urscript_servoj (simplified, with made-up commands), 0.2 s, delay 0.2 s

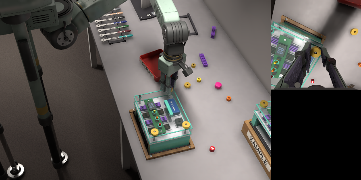R joints -18 109 82 111 69 90 -30, 562 -291 126, 0 1 -100, 91 42 0, 23. Torso joints 618. Base. Camera 164 -1179 1135, 20 65 -73, 96 -29 0
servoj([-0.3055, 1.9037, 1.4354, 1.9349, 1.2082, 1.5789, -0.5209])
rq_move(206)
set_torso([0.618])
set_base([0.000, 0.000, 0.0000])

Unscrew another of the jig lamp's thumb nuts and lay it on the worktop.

servoj([-0.3068, 1.9135, 1.4407, 1.9360, 1.2061, 1.5660, -1.3899])
rq_move(226)
set_base([0.000, 0.000, 0.0001])
